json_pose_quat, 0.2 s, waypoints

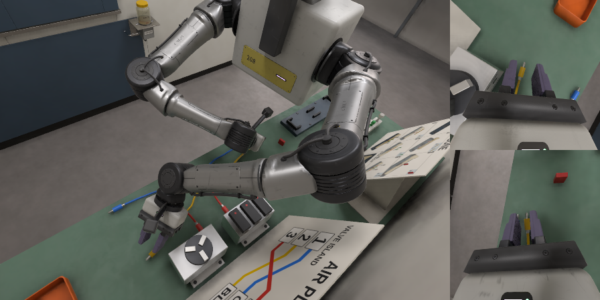R 201 82 62, -71 -11 -69, -15 99 0, 20. L 661 126 84, 69 18 -71, 25 -97 0, 30. Base. Camera 722 325 714, -50 -34 -80, -67 73 11
{"right": {"position": [0.201, 0.082, 0.062], "rotation": [0.390, 0.071, -0.918, 0.028], "gripper": 0.020}, "left": {"position": [0.661, 0.126, 0.084], "rotation": [0.050, -0.916, -0.117, -0.381], "gripper": 0.030}, "base": [0.000, 0.000, 0.000]}

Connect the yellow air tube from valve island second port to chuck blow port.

{"right": {"position": [0.206, 0.082, 0.048], "rotation": [0.436, 0.048, -0.899, 0.023]}, "left": {"position": [0.660, 0.125, 0.052], "rotation": [0.052, -0.901, -0.109, -0.416]}}
